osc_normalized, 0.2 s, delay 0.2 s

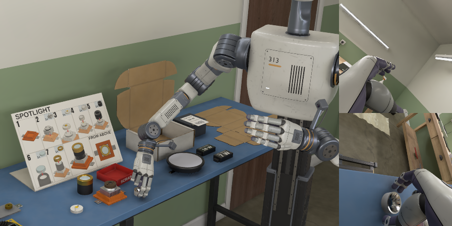R 251 -466 19, 16 -22 -96, 80 60 0, 57, tips 15 11 125, 24 83 125, 6 83 126, -10 40 65, -21 39 59. L 597 42 523, 22 -97 10, -89 -24 -39, 96, tips 15 12 123, 21 -106 124, 4 -106 125, -13 -107 122, -28 -104 102. Base. Camera 1896 445 1043, -84 -41 -35, -45 89 4

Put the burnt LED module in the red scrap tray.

[0.034, -0.040, 0.179, 0.028, -0.015, -0.063, -0.19, 0.000, 0.000, 0.000, 0.000, 0.000, 0.000, 0.000, 0.000, 0.000, 0.000, 0.000, 0.000, 0.000, 0.000, 0.000, 0.000, 0.000, 0.000, 0.000, 0.000, 0.000, -1.00, 0.000, 0.000, 0.000, 0.000, 0.000, 0.000, 0.000, 0.000, 0.000, 0.000, 0.000, 0.000, 0.000, 0.000, 0.000, 0.000, 0.000, 0.000]
